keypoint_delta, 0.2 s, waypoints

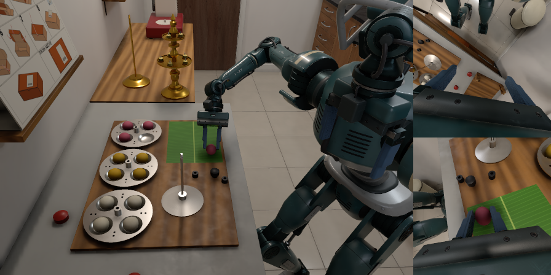R 36 677 899, -4 74 -67, -100 1 7, 35. L 264 338 444, 0 100 0, 44 0 -90, 110. Base. Camera 729, 2 58 81, 100 -3 0

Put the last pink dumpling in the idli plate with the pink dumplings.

R424484524494500500503499500 L500500500 B499500500
